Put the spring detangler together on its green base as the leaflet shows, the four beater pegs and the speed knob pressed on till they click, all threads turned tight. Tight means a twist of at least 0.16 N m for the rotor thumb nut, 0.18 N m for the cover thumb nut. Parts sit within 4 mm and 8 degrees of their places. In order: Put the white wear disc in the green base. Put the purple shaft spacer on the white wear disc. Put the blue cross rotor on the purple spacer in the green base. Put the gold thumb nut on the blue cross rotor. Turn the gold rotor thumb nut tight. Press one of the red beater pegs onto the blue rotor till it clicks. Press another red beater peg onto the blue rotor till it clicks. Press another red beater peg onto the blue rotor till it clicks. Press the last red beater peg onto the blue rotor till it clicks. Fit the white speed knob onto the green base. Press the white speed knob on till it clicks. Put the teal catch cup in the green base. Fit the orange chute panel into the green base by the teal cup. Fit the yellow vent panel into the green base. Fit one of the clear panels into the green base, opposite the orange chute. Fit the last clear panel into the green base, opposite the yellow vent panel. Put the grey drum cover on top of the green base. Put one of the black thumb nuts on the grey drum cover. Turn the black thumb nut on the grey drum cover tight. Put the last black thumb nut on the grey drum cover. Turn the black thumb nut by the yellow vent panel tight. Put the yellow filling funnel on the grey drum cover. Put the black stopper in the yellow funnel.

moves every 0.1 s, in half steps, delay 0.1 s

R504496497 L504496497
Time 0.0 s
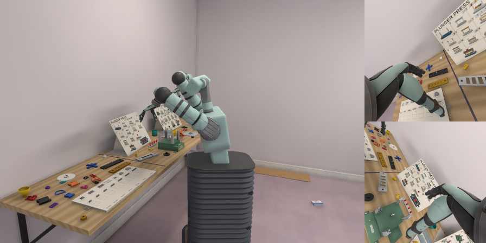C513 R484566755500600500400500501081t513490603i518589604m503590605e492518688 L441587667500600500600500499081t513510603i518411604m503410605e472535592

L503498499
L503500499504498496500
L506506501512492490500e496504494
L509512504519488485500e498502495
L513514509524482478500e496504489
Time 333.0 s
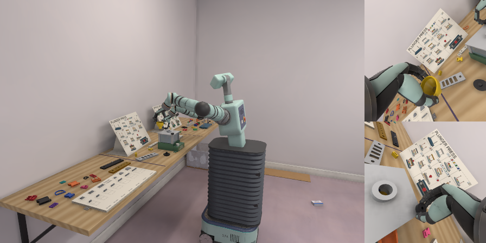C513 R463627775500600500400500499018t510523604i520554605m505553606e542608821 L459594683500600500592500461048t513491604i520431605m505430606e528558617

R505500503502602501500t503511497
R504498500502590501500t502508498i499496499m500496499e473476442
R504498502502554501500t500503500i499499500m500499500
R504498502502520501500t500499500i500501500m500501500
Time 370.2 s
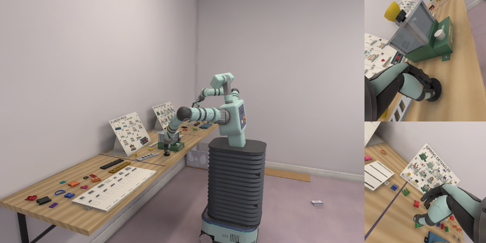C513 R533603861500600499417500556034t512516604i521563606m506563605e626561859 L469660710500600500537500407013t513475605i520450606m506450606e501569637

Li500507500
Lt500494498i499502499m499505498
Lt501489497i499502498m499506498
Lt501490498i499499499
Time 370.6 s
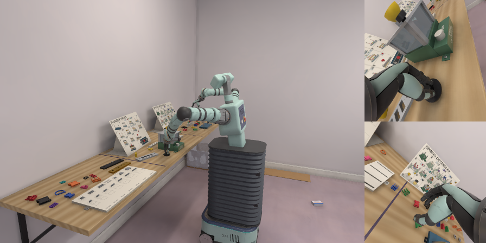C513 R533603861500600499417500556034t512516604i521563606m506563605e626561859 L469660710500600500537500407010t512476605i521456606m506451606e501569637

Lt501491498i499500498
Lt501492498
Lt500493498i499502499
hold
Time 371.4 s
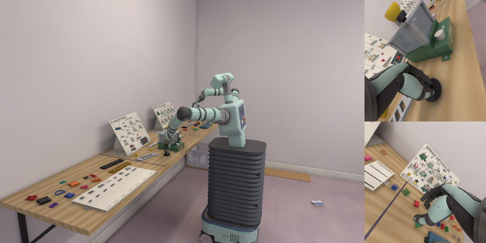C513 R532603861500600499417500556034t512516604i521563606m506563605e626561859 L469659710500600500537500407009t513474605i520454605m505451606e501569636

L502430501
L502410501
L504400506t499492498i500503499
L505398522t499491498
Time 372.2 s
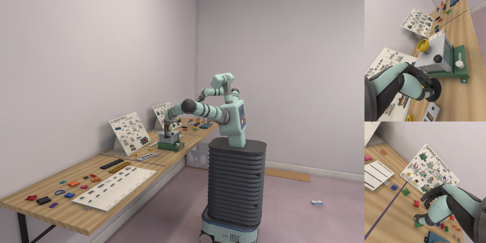C513 R533603860500600500417500556034t512516604i521563606m506563605e626561859 L470624719500600500537500407008t513473605i520454605m505451606e507556634

L507444589
L507446589
L507448584m500505498
L507456575
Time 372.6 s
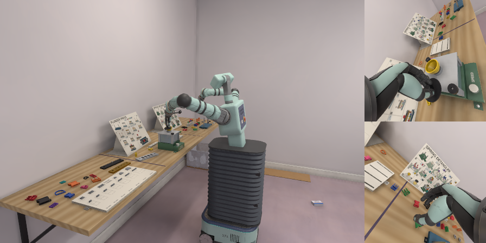C513 R532603861500600499417500556034t512516604i521563606m506563605e626561859 L471612738500600500537499407009t513474605i520454605m506451606e500550648

L506470565t499492498e485480562
L506498552t499491498e486490555
L504524538t499492498e484504546
L502534519
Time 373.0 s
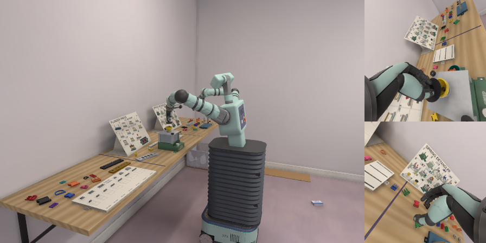C513 R533603861500600499417500556034t512516604i521563606m506563605e626561859 L472607753500600500537499407009t512474605i520454605m506451606e497545662

L502530505t500491497m499506497
L502516496502502501500m499507497
L502502496
Li500503499
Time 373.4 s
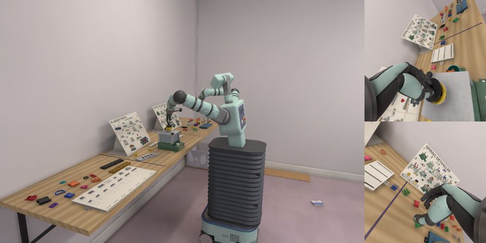C513 R532603861500600499417500556034t512516604i521563606m506563605e626561859 L472614756500600500537500407009t512473604i520454605m505451606e494547665

hold
hold
L499500497498500499500
L499502497497500496500
L499502497497500496500
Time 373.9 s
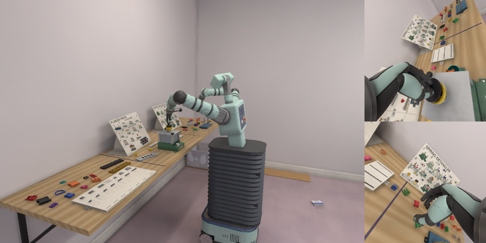C513 R533603861500600499417500556034t512516604i521563606m506563605e626561859 L472614756500600500536500407009t512473604i520454605m505451606e494548665

L501504498
L501506498
L501506498
L502508496
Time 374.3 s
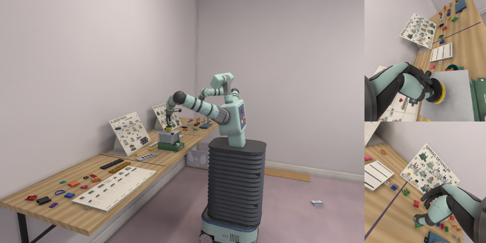C513 R533603861500600499417500556034t512516604i521563606m506563605e626561859 L471615756502600498536498407009t512473604i520454605m505451606e494548666

L502508496
hold
hold
L501500498
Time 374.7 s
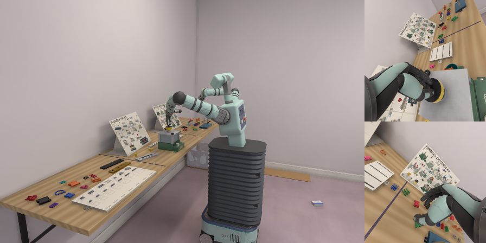C513 R533603861500600499417500556034t512516604i521563606m506563605e626561859 L471617756502600499536498407009t512474604i520455605m505451606e493549666

hold
Lt500493498i499501500m500505498
Lt500497500i500501500m500502500
Lt500501500i500499500m500499500
Lt500501500i500498500m500498500
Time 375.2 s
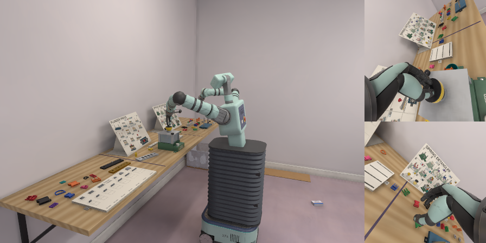C513 R533603861500600499417500556034t512516604i521563606m506563605e626561859 L471617756502600499536498407009t512475604i520455605m506451606e493549667

Lt500501500i500497500m500498500
Lt500502500i500497500m500497500
Lt500505500i500493500m500492500
Lt500507500i500490501m500488500
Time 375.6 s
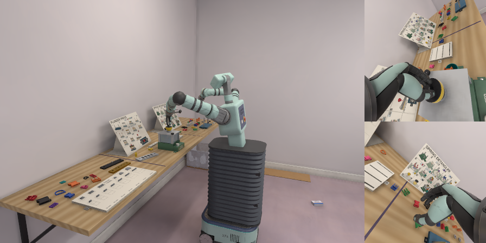C513 R533603861500600499417500556034t512516604i521563606m506563605e626561859 L471617756502600498536498407013t512477605i520452605m505450605e493549667

Lt500504500m500489500
Lt501500500i500494500m500492500
hold
Lm500502500
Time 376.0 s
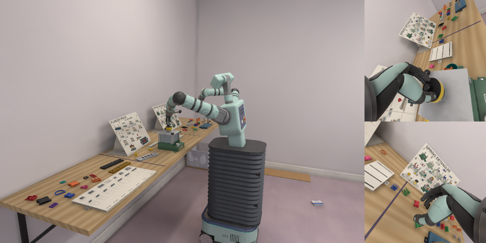C513 R533603861500600499417500556034t512516604i521563606m506563605e626561859 L471617756502600498536498407029t512482605i520443606m505438605e493549667

L501494498t500499500m500504500
L502478496m500504500
L504460496
L508452488
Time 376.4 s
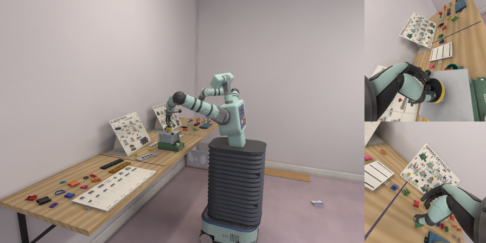C513 R532603861500600499417500556034t512516604i521563606m506563605e626561859 L471615756502600498537498407027t513480605i520441605m505440605e494549666

L512452475t500503500i500497500m500497500
L520462459t500509500i500492500m500492500
L528476444t500514500i500487500m500486500
L536480427i500489500e533492434
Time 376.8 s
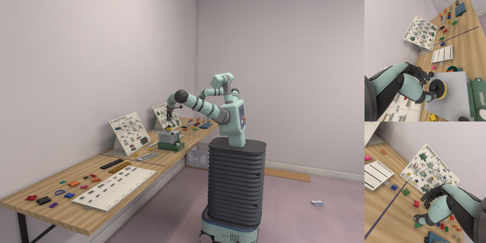C513 R533603861500600499417500556034t512516604i521563606m506563605e626561859 L474606751502600499537498407032t513483605i520438605m505438605e497545660

L544480415
L547478410
L546480411498500499500
L541482422
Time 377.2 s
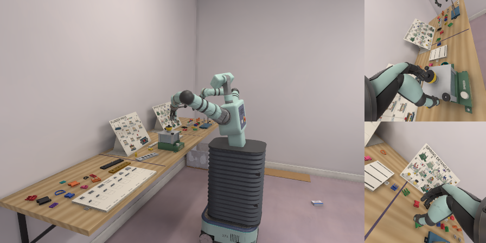C513 R533603861500600499417500556034t512516604i521563606m506563605e626561859 L483602734501600499537499407054t513494605i520428605m505427605e507545642

L532484436
L524488452
L518492469
L511496483
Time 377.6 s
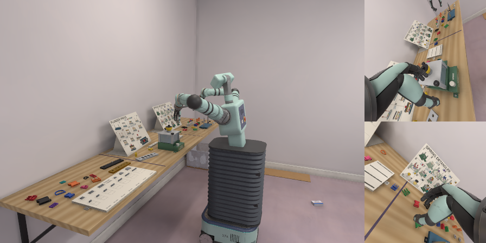C513 R533603861500600499417500556034t512516604i521563606m506563605e626561859 L490599720501600499537499407055t513494605i520428605m505427605e517550628

hold
hold
hold
hold
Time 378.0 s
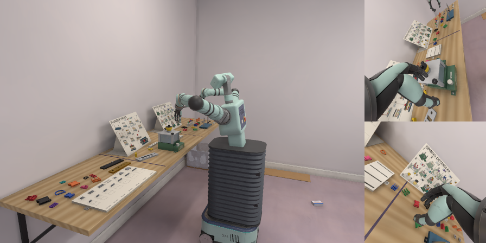C513 R533603861500600499417500556034t512516604i521563606m506563605e626561859 L491599718502600499537498407055t513494605i520428605m505427605e518551626

hold
hold
hold
hold
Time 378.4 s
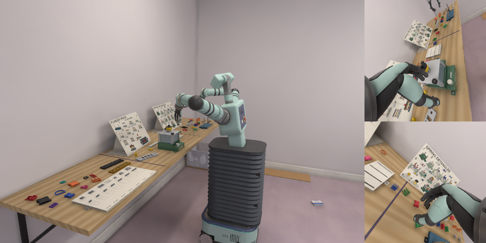C513 R533603861500600499417500556034t512516604i521563606m506563605e626561859 L491599718502600498537498407055t513494605i520428605m505427605e518551626

hold
hold
hold
hold
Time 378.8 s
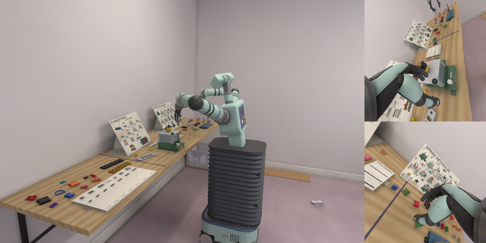C513 R533603861500600499417500556034t512516604i521563606m506563605e626561859 L491599718502600498537498407055t513494605i520428605m505427605e518551626

done
